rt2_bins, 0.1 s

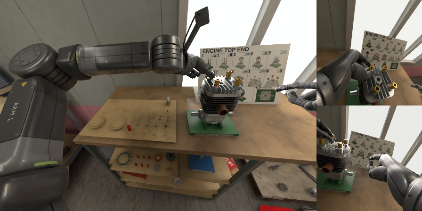R 528 -193 179, 29 49 -82, 92 9 38, 0, tips 33 78 94, 29 110 121, 5 40 64, -10 38 59, -22 37 55. L 583 30 238, 35 -74 -58, -91 -42 -1, 1, tips 15 -35 124, 16 -57 125, 6 -44 71, -9 -40 63, -21 -39 56. Base. Head 25 30. Camera 168 37 410, 68 37 -64, 41 -91 -8

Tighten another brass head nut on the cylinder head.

0 128 128 128 128 128 128 255 128 128 128 128 128 128 128 128 128 128 128 128 128 128 128 128 127 128 128 128 121 255 128 128 128 128 128 128 128 128 128 128 128 128 128 128 128 128 128 128 128 128
